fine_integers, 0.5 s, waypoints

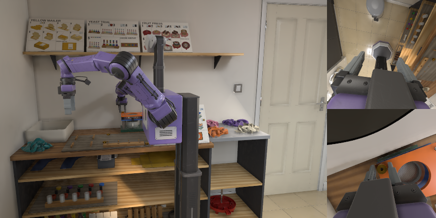R 233 -889 1013, -7 -34 -94, -98 19 0, 37. L 499 97 1207, 0 0 -100, 0 -100 0, 94. Base. Camera 272 1319 1417, -18 -97 -17, -98 18 0
23278,-88944,101340,18096,-22042,3211,3675,49877,9736,120738,-31408,-4,0,9400,0,0,0

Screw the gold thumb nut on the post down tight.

23290,-88972,101346,24807,-15476,4400,3675,49865,9745,120752,-31411,0,-8,9400,-3,4,2
